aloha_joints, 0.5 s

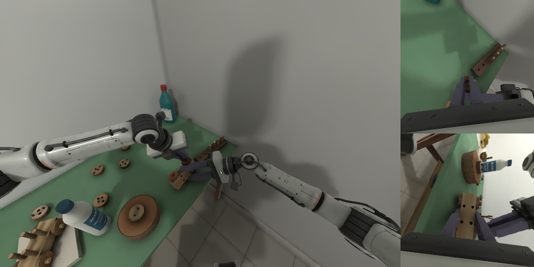R joints 28 34 -50 94 -77 43 -146, 450 24 763, 14 92 -37, 26 33 91, 43. L joints 73 32 -84 105 64 -68 -101, 503 26 804, 31 -31 -90, 3 -94 34, 13. Torso joints 289. Base. Head -6 43. Camera 152 -8 1263, 73 -7 -68, -10 -100 0
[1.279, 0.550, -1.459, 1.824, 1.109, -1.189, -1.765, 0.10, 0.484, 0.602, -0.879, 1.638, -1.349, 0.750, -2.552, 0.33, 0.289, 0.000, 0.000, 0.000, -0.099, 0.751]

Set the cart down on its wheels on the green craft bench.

[1.263, 0.540, -1.470, 1.818, 1.087, -1.177, -1.755, 0.00, 0.487, 0.602, -0.882, 1.637, -1.354, 0.751, -2.547, 0.26, 0.288, 0.000, 0.000, 0.000, -0.099, 0.751]
